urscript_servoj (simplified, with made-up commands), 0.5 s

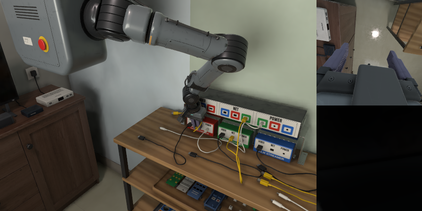R joints 62 54 -108 100 -35 -35 123, 444 -289 48, 33 0 -94, 0 -100 0, 14. L joints 130 72 -128 128 -84 10 142, 360 370 359, 0 0 -100, 0 -100 0, 94. Torso joints 559. Base. Camera -472 -781 704, 69 55 -46, 60 -80 -5
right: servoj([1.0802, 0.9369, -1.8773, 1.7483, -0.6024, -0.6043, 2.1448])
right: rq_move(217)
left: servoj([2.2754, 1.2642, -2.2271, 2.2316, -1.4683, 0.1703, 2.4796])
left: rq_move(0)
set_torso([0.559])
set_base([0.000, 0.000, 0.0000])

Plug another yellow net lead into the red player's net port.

right: servoj([1.0791, 0.9391, -1.8768, 1.7521, -0.6026, -0.6057, 2.1450])
right: rq_move(177)
set_base([0.000, 0.000, -0.0003])
